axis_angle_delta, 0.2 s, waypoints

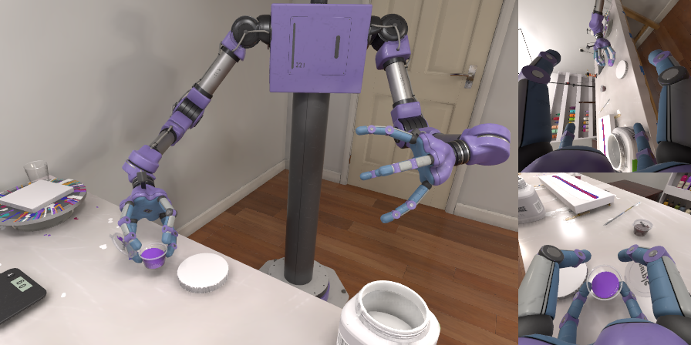R 706 -462 91, 83 33 -45, -4 -78 -63, 78, tips 0 -47 179, 47 0 179, 0 51 179, -52 1 180. L 642 86 276, 5 -96 -28, -87 9 -48, 195, tips 0 110 179, 110 0 179, 0 -111 179, -110 0 179. Camera 1407 -180 637, -90 -2 -43, -2 100 1

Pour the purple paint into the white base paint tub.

right position: 3.2 6.9 5.8; rotation: 0.52 -0.10 0.85 0.1; gripper: 6.2; thumb: 0.0 0.0 0.0; index: 0.0 0.0 0.0; middle: -0.3 -1.0 -0.2; ring: 1.1 0.2 -0.2
left position: 0.0 0.0 0.0; thumb: 0.0 0.0 0.0; index: 0.0 0.0 0.0; middle: 0.0 0.0 0.0
